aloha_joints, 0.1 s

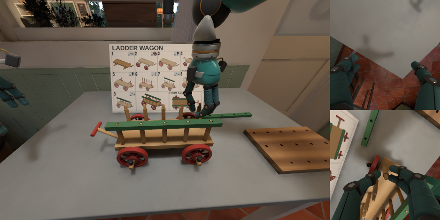R joints 98 44 -101 92 -83 67 36, 466 -118 855, -3 -5 -100, -86 -50 5, 16, tips 0 -18 146, 12 18 147, -12 14 146. L joints 73 83 -77 102 -88 72 -112, 439 379 881, 1 0 -100, -85 -53 0, 118, tips 0 69 145, 12 -67 147, -12 -67 147. Torso joints 480. Base. Head -3 36. Camera 196 -4 1051, 81 -4 -58, -5 -100 0
[1.271, 1.445, -1.336, 1.778, -1.543, 1.251, -1.961, 0.94, 0.000, 0.069, 0.145, 0.012, -0.067, 0.147, -0.012, -0.067, 0.147, 1.717, 0.766, -1.764, 1.613, -1.451, 1.162, 0.620, 0.13, 0.000, -0.018, 0.146, 0.012, 0.018, 0.147, -0.012, 0.014, 0.146, 0.480, 0.000, 0.000, 0.000, -0.051, 0.620]

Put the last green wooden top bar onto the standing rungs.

[1.270, 1.445, -1.336, 1.778, -1.544, 1.251, -1.961, 0.94, 0.000, 0.068, 0.145, 0.012, -0.067, 0.147, -0.012, -0.067, 0.147, 1.744, 0.794, -1.745, 1.636, -1.426, 1.185, 0.623, 0.17, 0.000, -0.021, 0.146, 0.012, 0.020, 0.147, -0.012, 0.019, 0.147, 0.480, 0.000, 0.000, 0.000, -0.053, 0.619]
